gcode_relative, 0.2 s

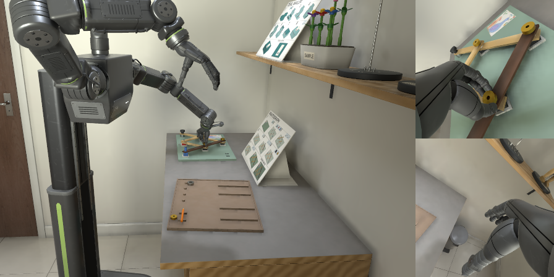R 454 -305 526, 0 0 -100, 100 0 0, 81, tips 13 -10 103, 18 89 104, 3 90 105, -11 90 102, -24 88 86. L 391 595 63, 0 0 -100, 38 -92 0, 19, tips 13 -22 104, 20 -54 105, 5 -54 105, -8 -34 55, -18 -33 49. Base. Camera 565 -1196 657, -8 95 -30, 99 10 3

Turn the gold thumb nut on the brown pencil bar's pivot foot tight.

T2 G91 G1 X-0.1 Y-0.3 Z-0.8 A0.0 B0.0 C-11.3 S2.9
T2 M100 (thumb) 0.0 -3.6 -1.0
T2 M100 (index) -0.2 3.0 -0.5
T2 M100 (middle) 0.0 2.5 -1.0
T2 M100 (ring) 0.0 0.0 -1.0
T2 M100 (little) 0.5 0.0 -1.0
